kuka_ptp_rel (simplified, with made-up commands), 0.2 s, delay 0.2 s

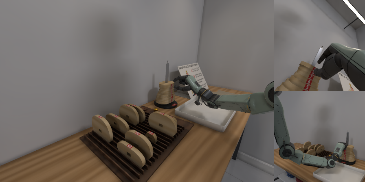R joints 47 1 69 141 -53 -138, 574 -299 180, 95 -20 -25, 24 -10 97, 12, tips 19 35 149, 20 78 150, 8 53 89, -13 48 80. Torso joints 741. Camera 285 552 416, 57 -76 -31, -81 -59 -2

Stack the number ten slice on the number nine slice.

PTP_REL {A1 -1.27, A2 -1.20, A3 3.04, A4 -5.72, A5 -0.90, A6 3.45}
GRIP(12.0)
